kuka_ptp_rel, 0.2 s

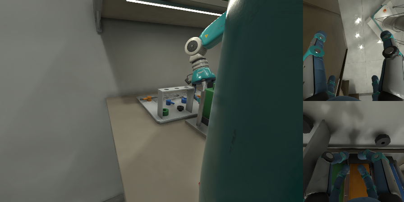R joints 71 119 -107 108 -63 77 -19, 160 -564 54, -37 27 -89, -93 -19 33, 30, tips 0 -21 123, 21 0 123, 0 22 123, -21 0 123. L joints 85 96 -58 114 -66 103 -48, 358 398 277, 0 0 -100, 0 -100 0, 126, tips 0 73 123, 73 0 123, 0 -73 123, -73 0 123. Torso joints 476. Base. Head -60 20. Camera 123 -80 219, 47 -81 -35, -86 -51 0

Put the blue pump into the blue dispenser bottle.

R: PTP_REL {A1 -0.77, A2 1.00, A3 -0.40, A4 -4.35, A5 2.28, A6 -0.27, A7 -1.72}
R: GRIP(44.7)
R: SET_thumb({thumb_x 0.0, thumb_y -9.6, thumb_z 0.1})
R: SET_index({index_x 11.5, index_y 0.0, index_z -0.1})
R: SET_middle({middle_x 0.0, middle_y 9.7, middle_z -0.1})
R: SET_ring({ring_x -10.7, ring_y 0.0, ring_z -0.1})
L: PTP_REL {A1 0.04, A2 -0.05, A3 0.01, A4 0.02, A5 0.01, A6 0.03, A7 0.08}
